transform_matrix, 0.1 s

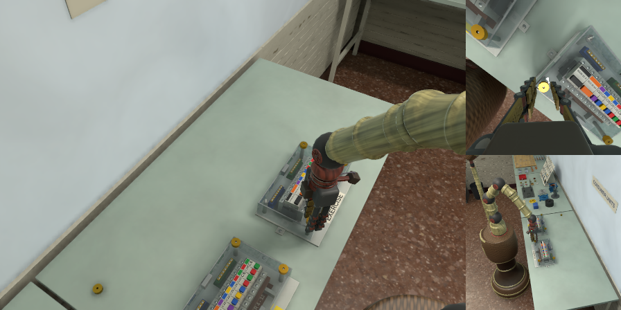R 334 -290 85, 0 0 -100, 53 -84 0, 33. Base. Camera 349 320 975, 22 -63 -74, -94 -33 0
matrix: 0.845 0.535 0.004 0.334 0.535 -0.845 -0.001 -0.290 0.003 0.003 -1.000 0.085; gripper: 0.033
base: 0.000 0.000 0.000

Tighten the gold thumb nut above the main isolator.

matrix: 0.525 0.851 0.003 0.334 0.851 -0.525 -0.007 -0.290 -0.004 0.006 -1.000 0.085
